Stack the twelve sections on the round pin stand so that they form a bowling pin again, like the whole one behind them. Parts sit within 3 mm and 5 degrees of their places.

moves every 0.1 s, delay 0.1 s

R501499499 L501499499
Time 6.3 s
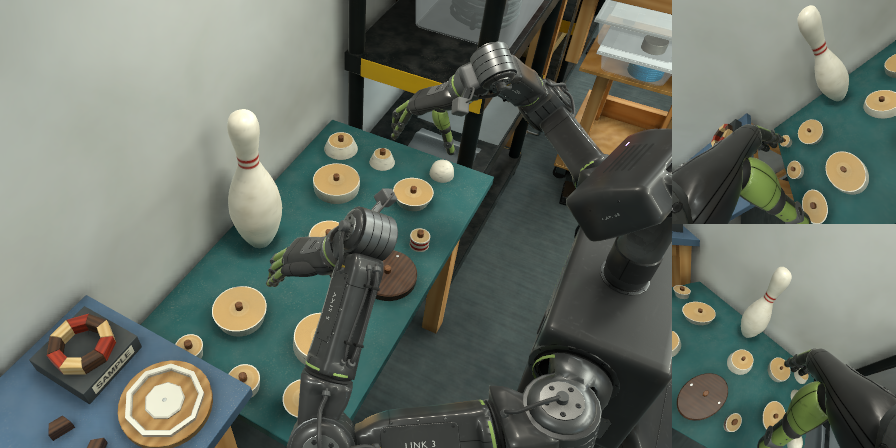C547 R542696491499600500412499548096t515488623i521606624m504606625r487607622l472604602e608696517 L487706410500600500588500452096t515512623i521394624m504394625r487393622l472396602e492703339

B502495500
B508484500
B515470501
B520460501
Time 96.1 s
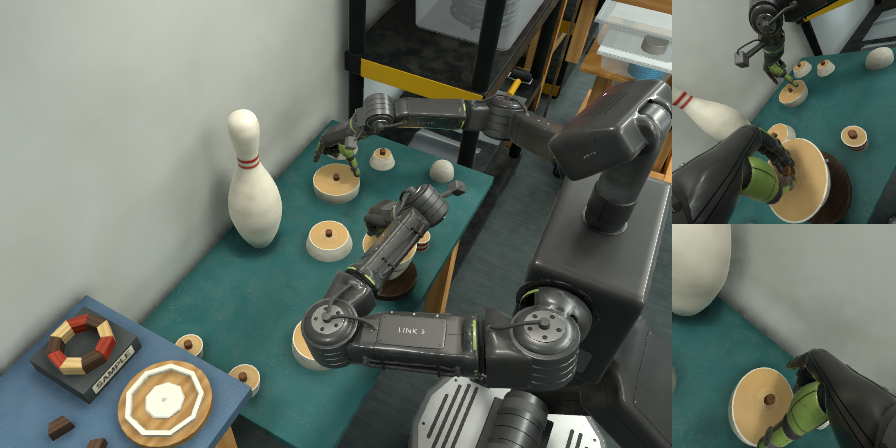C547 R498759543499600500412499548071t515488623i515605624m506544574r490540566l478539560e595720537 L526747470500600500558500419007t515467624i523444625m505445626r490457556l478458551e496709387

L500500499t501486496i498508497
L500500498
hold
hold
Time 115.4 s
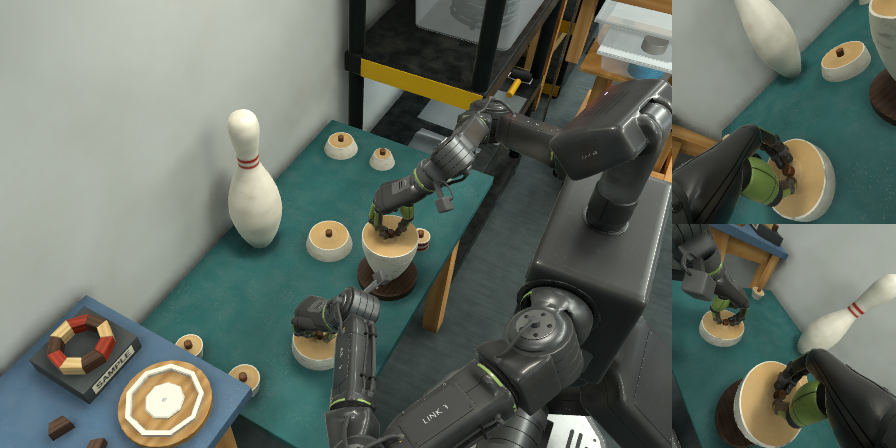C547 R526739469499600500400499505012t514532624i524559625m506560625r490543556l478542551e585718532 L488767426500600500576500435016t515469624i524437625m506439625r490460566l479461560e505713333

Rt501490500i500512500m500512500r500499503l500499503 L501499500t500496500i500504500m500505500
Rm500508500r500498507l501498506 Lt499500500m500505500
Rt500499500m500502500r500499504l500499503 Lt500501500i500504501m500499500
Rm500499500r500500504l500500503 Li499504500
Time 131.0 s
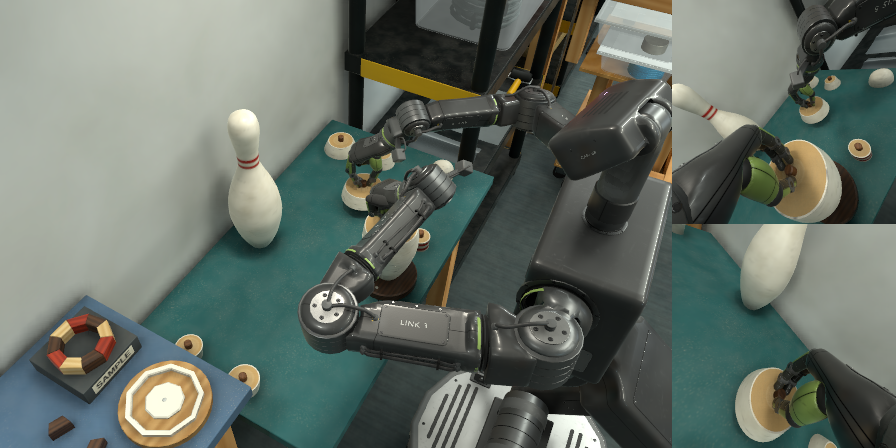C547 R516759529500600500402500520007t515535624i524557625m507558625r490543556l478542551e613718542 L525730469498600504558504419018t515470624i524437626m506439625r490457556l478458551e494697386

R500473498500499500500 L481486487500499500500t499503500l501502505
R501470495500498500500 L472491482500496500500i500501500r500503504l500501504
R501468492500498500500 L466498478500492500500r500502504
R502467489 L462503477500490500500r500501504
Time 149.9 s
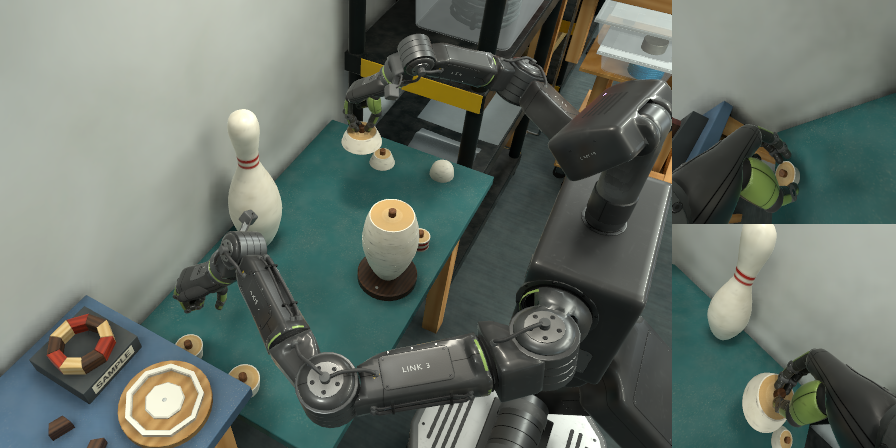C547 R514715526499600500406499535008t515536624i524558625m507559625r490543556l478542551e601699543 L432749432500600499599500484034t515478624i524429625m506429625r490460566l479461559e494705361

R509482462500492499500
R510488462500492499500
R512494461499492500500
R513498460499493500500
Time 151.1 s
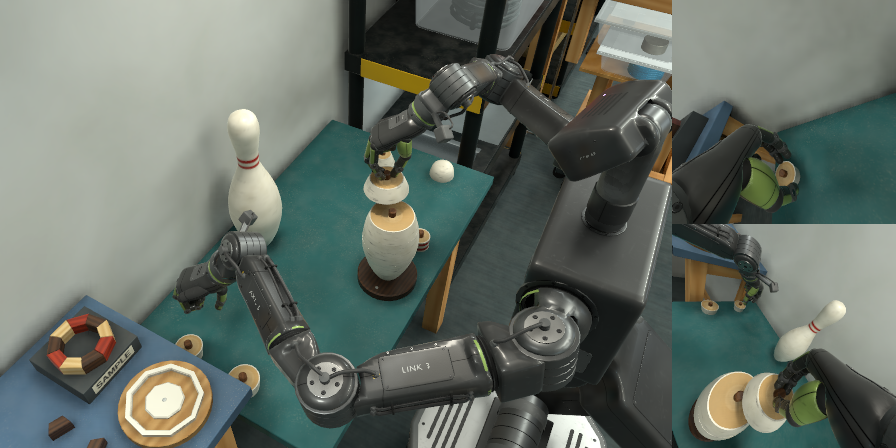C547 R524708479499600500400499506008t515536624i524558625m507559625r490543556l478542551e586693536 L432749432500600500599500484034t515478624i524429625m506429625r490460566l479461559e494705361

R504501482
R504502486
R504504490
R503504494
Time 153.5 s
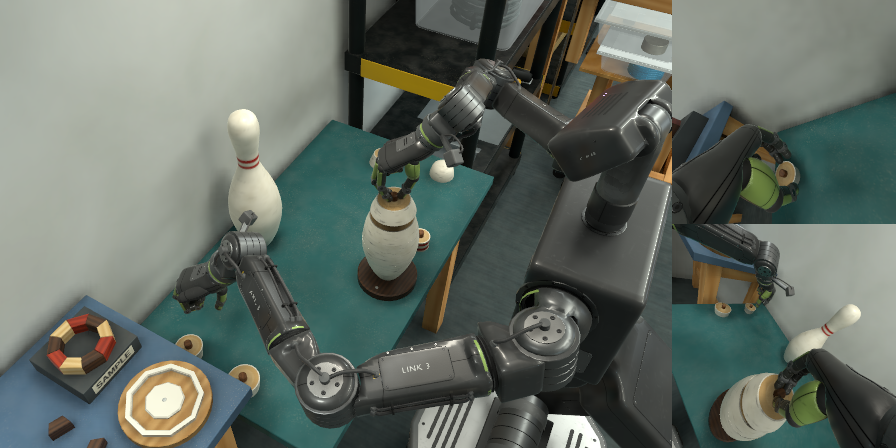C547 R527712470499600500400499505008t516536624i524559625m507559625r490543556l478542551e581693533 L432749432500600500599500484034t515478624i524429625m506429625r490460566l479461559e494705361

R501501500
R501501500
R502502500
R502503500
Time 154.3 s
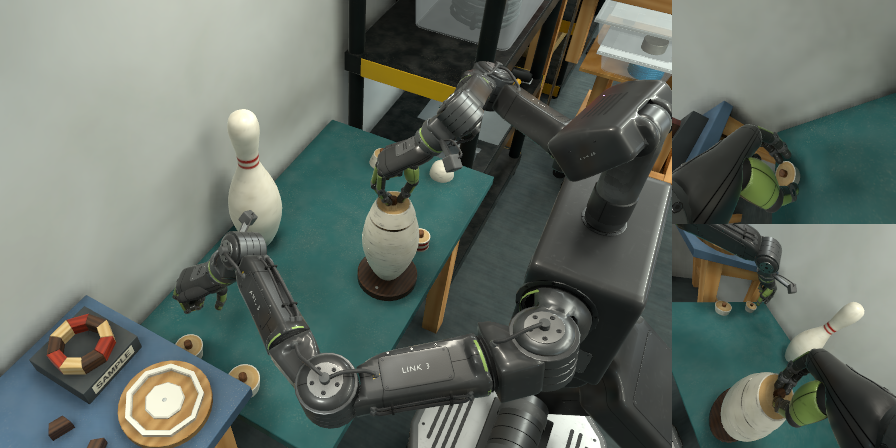C547 R527715470499600500400499505008t516536624i524559625m507559625r490543556l478542551e581695533 L432749432500600500599500484034t515478624i524429625m506429625r490460566l479461559e494705361

hold
R502500500
R502500500
R502500500
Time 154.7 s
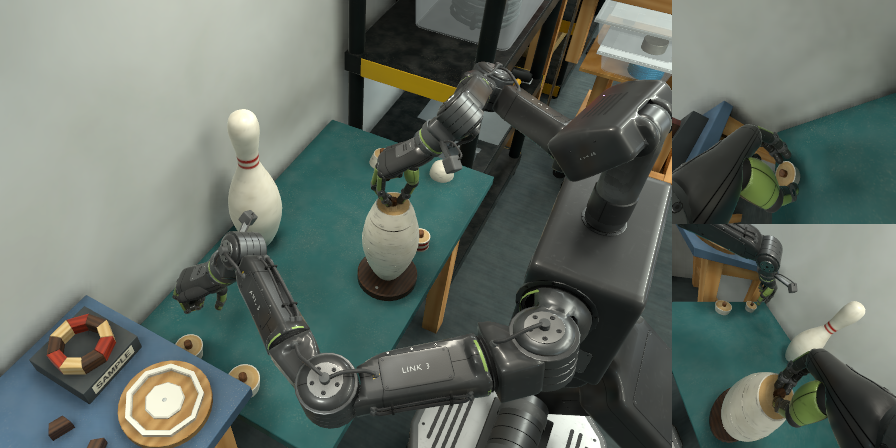C547 R527716470499600500400499505008t516536624i524559625m507559625r490543556l478542551e581695533 L432749432500600500599500484034t515478624i524429625m506429625r490460566l479461559e494705361

R502500500
R501500500
R501500500
R501501500
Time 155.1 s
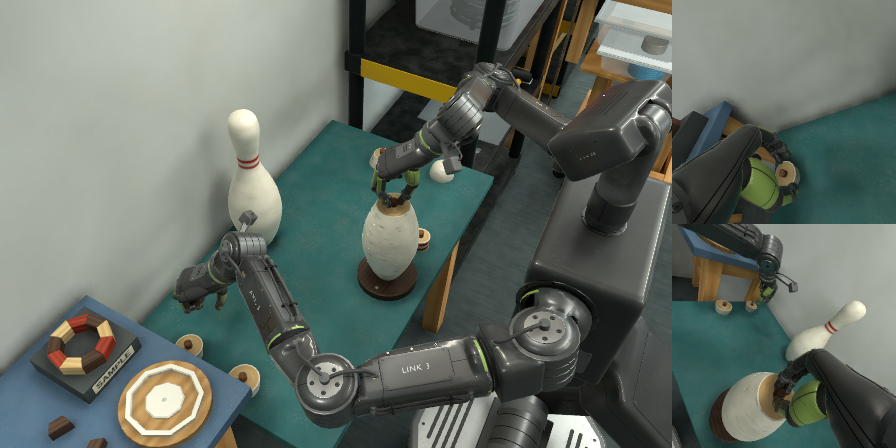C547 R527716470499600500400499505008t516536624i524558625m507559625r490543556l478542551e581696534 L432749432500600500599500484034t515478624i524429625m506429625r490460566l479461559e494705361

Rt500511497
R501499500
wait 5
Rt500509497i499496499m499495498
Rt500503499i500498499m500498499
Rt500499500i500501500m500501500
Rt500497500i500503500m501503500
Rt500495500i500505500m500505500
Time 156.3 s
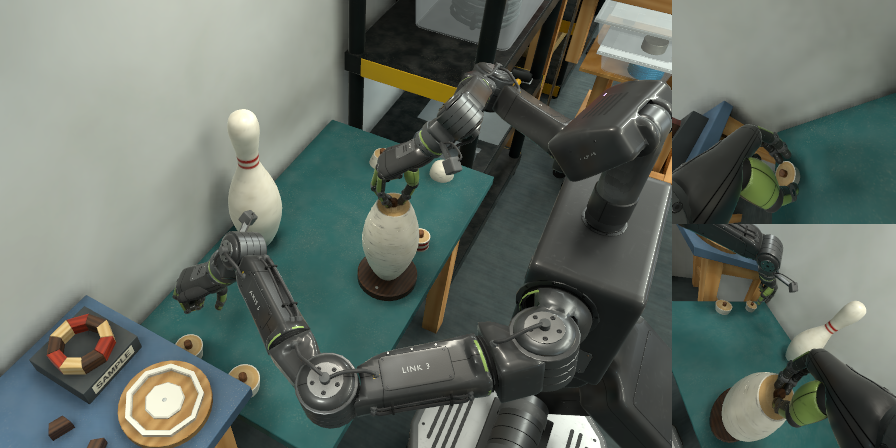C547 R527716470499600500400499505010t515534624i524559625m506559625r490543556l478542551e581696533 L432749432500600500599500484034t515478624i524429625m506429625r490460566l479461559e494705361

Rt500487500i500513500m500513500r500499502l500499501
Ri500510500m500511500r500498506l501498505
Rm500507500r500499505l500498504
Rt500497500r500499503l501499506
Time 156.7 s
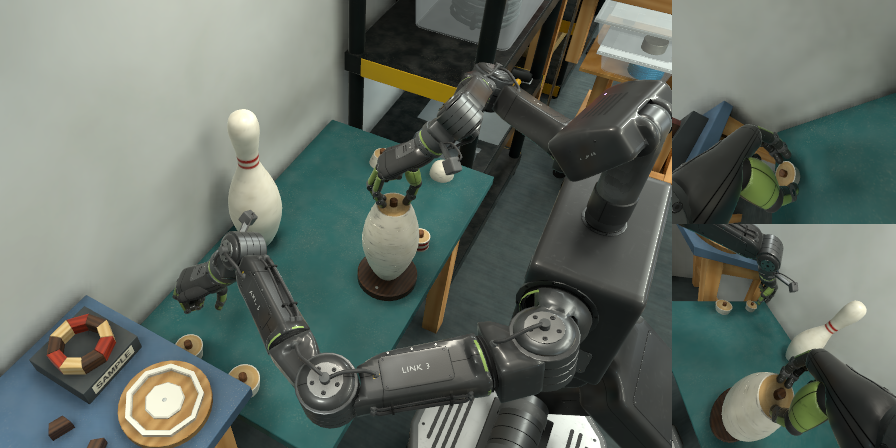C547 R527716470500600500400500505033t515523624i524571625m507571625r490541559l478540553e581696533 L432749432500600500599500484034t515478624i524429625m506429625r490460566l479461559e494705361

Rr500498504
Rt500501500l501500504
R501497501l500500502
R501495501r500500502
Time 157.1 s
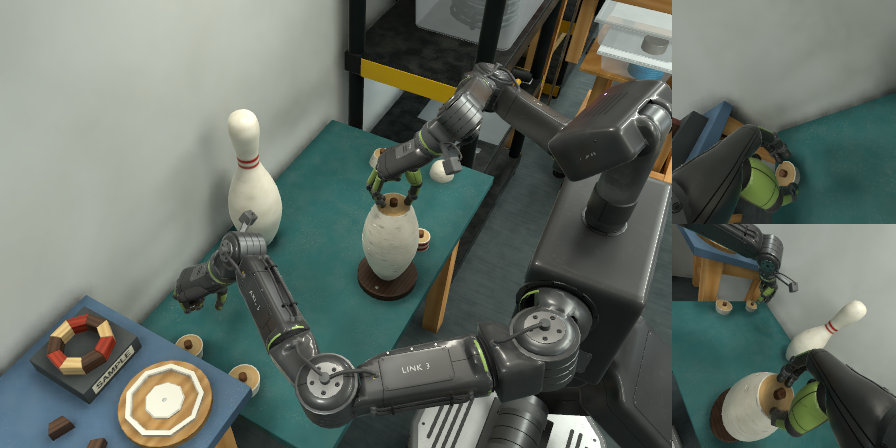C547 R527716470500600500400500505035t515522624i524571625m507572625r490539564l479539558e581696533 L432749432500600500599500484034t515478624i524429625m506429625r490460566l479461559e494705361

R501492502l500500501
R501488504
R501485512r500501501
R501485522
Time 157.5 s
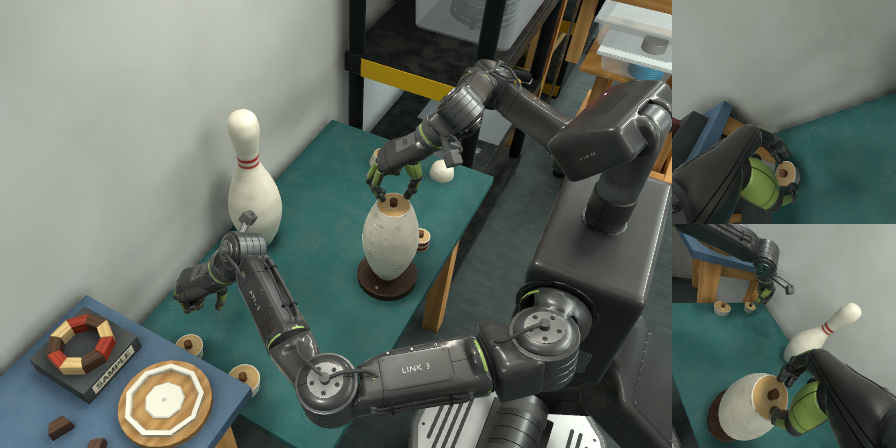C547 R527712471499600500400499505034t515522624i524571625m507572625r490540565l479539560e582694534 L432749432500600500599500484034t515478624i524429625m506429625r490460566l479461559e494705361

R501490532500503500500
R501496539500506500500
R501501544500509500500
R501505546500510500500
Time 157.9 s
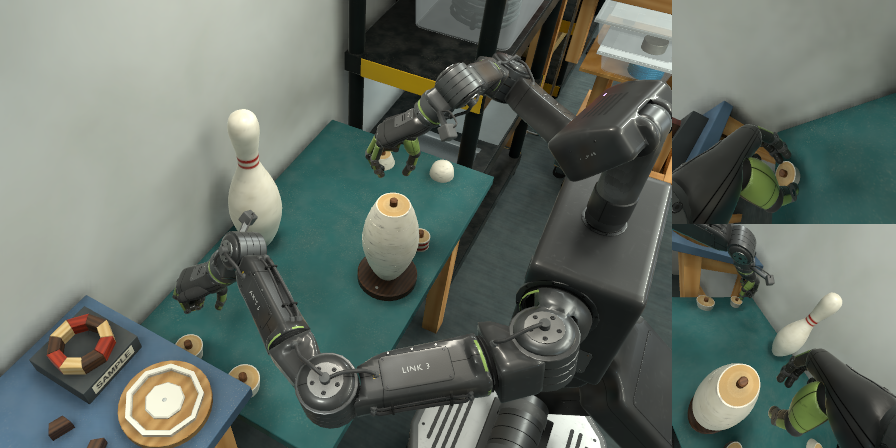C547 R527709486500600500401500511034t515522624i524571625m507572625r490540566l479539560e590694539 L432749432500600500599500484034t515478624i524429625m506429625r490460566l479461559e494705361

R501511546500510500500
R501516546500510500500
R501521544501510500500
R501523543501511500500
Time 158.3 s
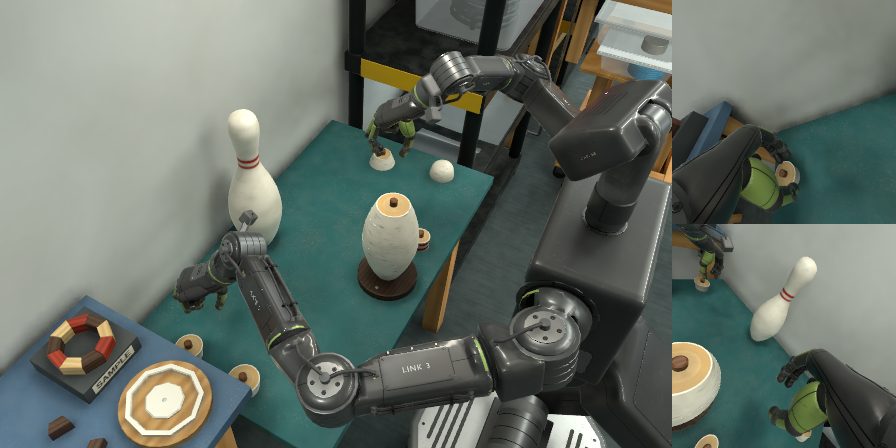C547 R528715507500600499404500526034t515522624i524571625m507572625r490540566l479539560e604698544 L432749432500600500599500484034t515478624i524429625m506429625r490460566l479461559e494705361

R502523543500511500500
R503521542500510500500
R503520541501510500500
R502520540501511501500
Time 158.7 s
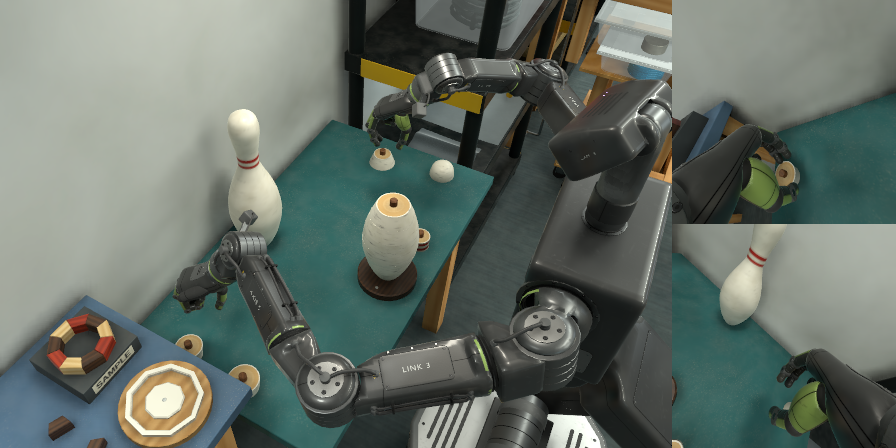C547 R529725526500600500409501542034t515522624i524571625m507572625r490540566l479539560e615702546 L432749432500600500599500484034t515478624i524429625m506429625r490460566l479461559e494705361

R502521541500511501500
R504521543500510500500
R504519545501510500500
R502518544501510500500
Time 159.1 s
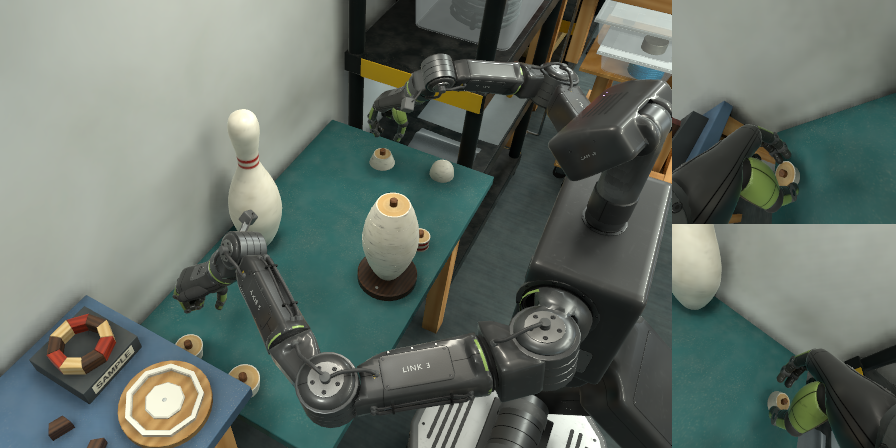C547 R530735545500600500417500556034t515522624i524571625m507572625r490540566l479539560e622705546 L432749432500600499599500484034t515478624i524429625m506429625r490460566l479461559e494705361

R501520541500510500500
R501523537501510501500
R501526529501509501500
R501529520501508500500
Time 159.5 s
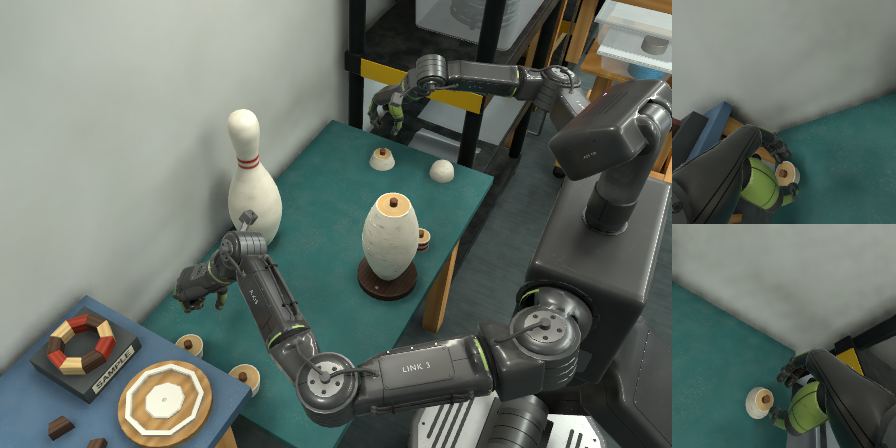C547 R531745563500600500426500568034t515522624i524571625m507572625r490540566l479539560e624707546 L432749432500600499599500484034t515478624i524429625m506429625r490460566l479461559e494705361

R500528511
R501526505
R501522501
R501517499500501501500
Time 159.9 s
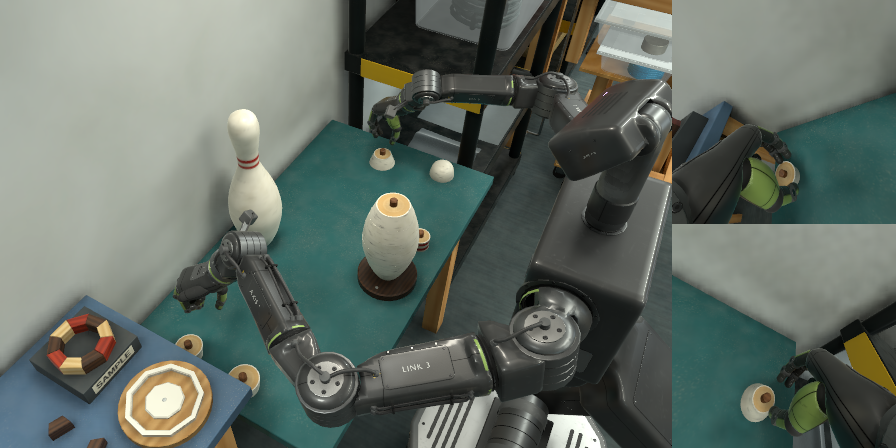C547 R531758568500600500430500571034t515522624i524571625m507572625r490540566l479539560e624711545 L432749432500600499599500484034t515478624i524429625m506429625r490460566l479461559e494705361

R500513498
R499510498500500500500
R499505499
R500502499
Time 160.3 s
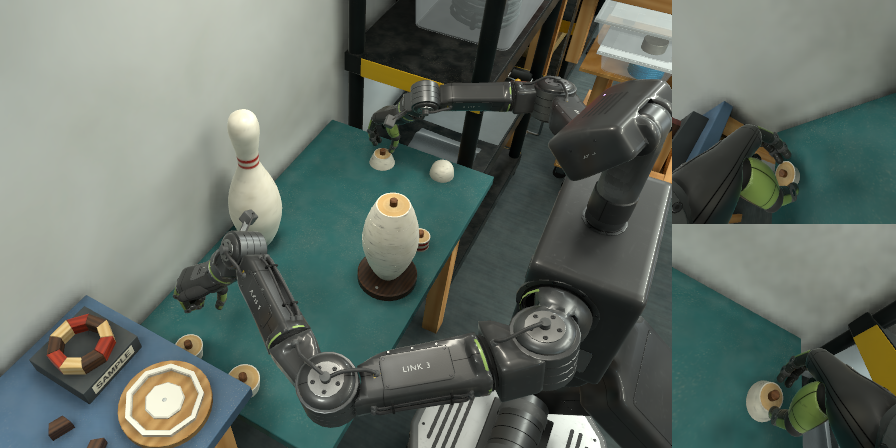C547 R530764567500600500430500572034t515522624i524571625m507572625r490540566l479539560e624713545 L432749432500600499599500484034t515478624i524429625m506429625r490460566l479461559e494705361

R500501499
hold
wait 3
R501498499
R500497499
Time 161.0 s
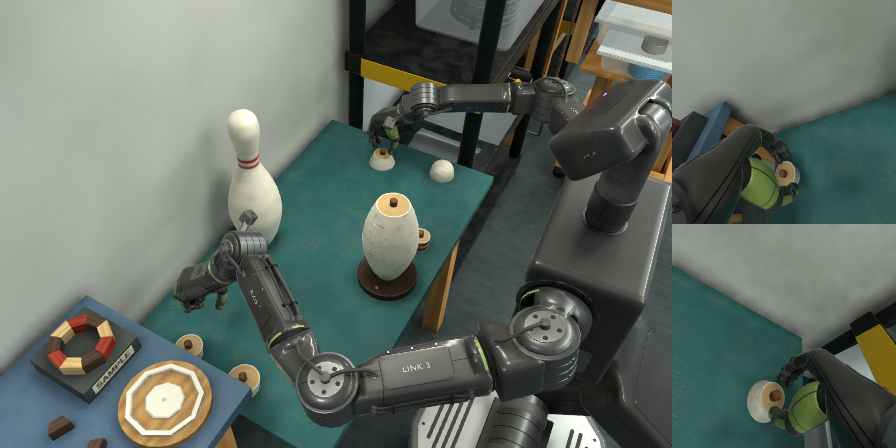C547 R530764567500600500430500572034t515522624i524571625m507572625r490540566l479539560e624714544 L432749432500600499599500484034t515478624i524429625m506429625r490460566l479461559e494705361

hold
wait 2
R500500499t500504500i500496500m500496500
R500501500
R500503500t500501500i500501500m500501500
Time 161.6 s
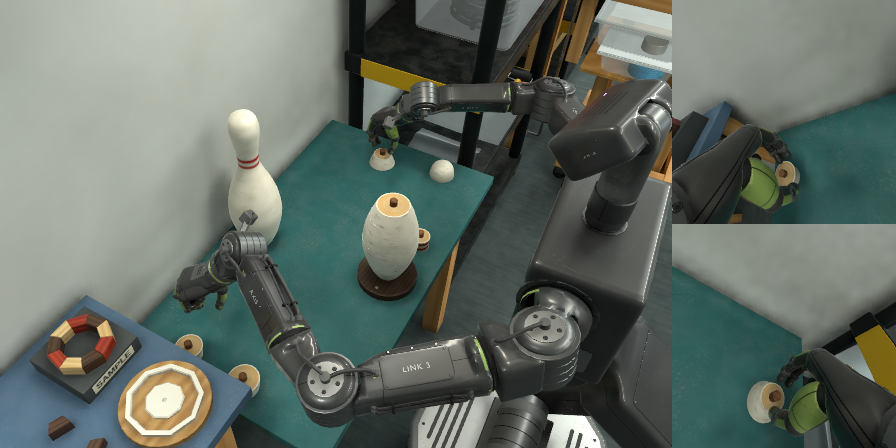C547 R530764567500600500430500572033t515523624i524571625m507571625r490540566l479539560e623714544 L432749432500600499599500484034t515478624i524429625m506429625r490460566l479461559e494705361

R500504500t500505499i499499500m500499500r500500499l500500499
R500504499t500499500i500501500m500501500r499500500l500499500
R500503499t500504499i500497500m500497500r500500499l500500499
Rt500507498i500496499m500496499r500500497l500500498
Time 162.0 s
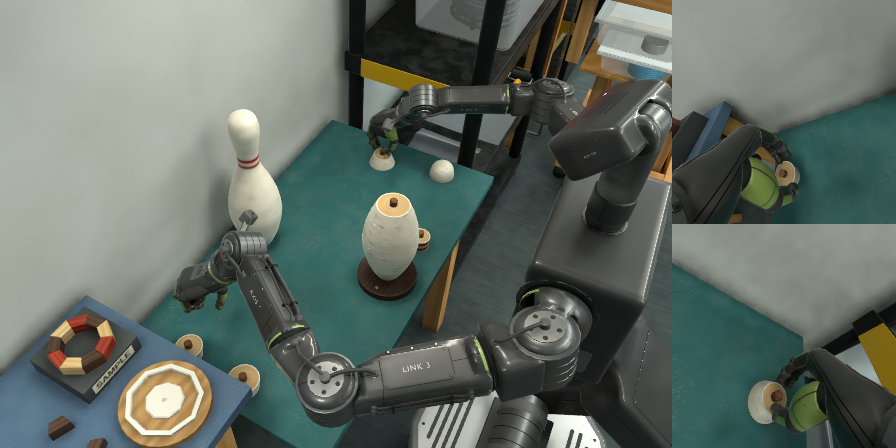C547 R530766568500600500430500572027t515527624i523569625m507569625r490540565l479539559e623715544 L432749432500600499599500484034t515478624i524429625m506429625r490460566l479461559e494705361

R500500500t501511498i499494499m500494499l501500497
R501500500t501510498r500500497l501501497
Rt500496502i500502501m500501501r500500503l500500502
Rt499490502m500504501r500500502l500500502
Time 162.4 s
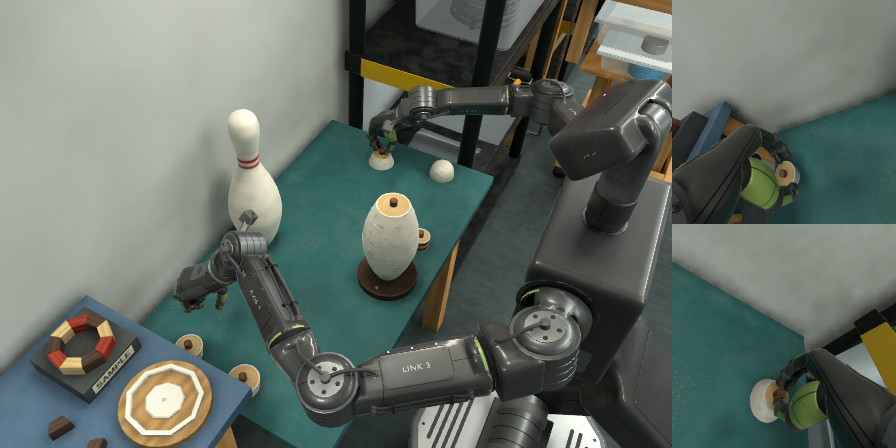C547 R530767568500600500430500572013t516536622i523563624m506564624r490540563l479539557e623715544 L432749432500600499599500484034t515478624i524429625m506429625r490460566l479461559e494705361

Rt499489502
Rt499502501i501496501m500496501r500500501l500500501
R500500499t500505500i500496500m500496500
Rt500506500i500495500m500495500
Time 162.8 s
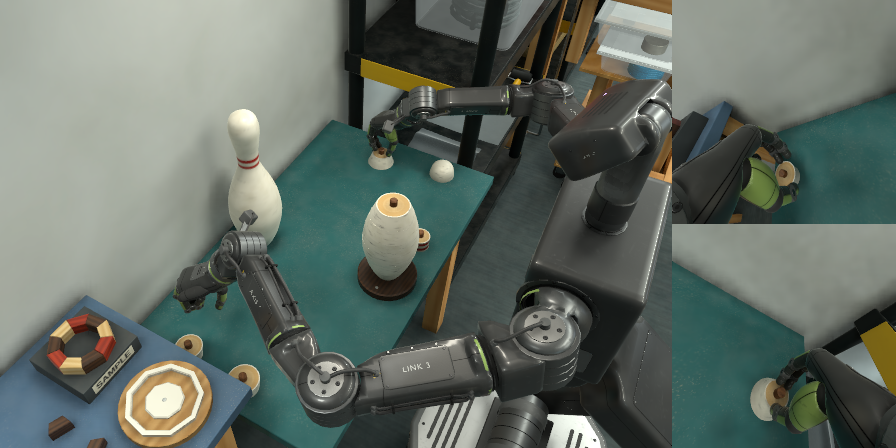C547 R530767568500600500430500572025t515527624i524566626m507567625r490540565l479539559e623715544 L432749432500600499599500484034t515478624i524429625m506429625r490460566l479461559e494705361

R500500499t500505500i500493500m500495500
Rt500504500i500495500m500495500
Rt500504500i500494500m500495500
Rt500502499i500497499m500499499
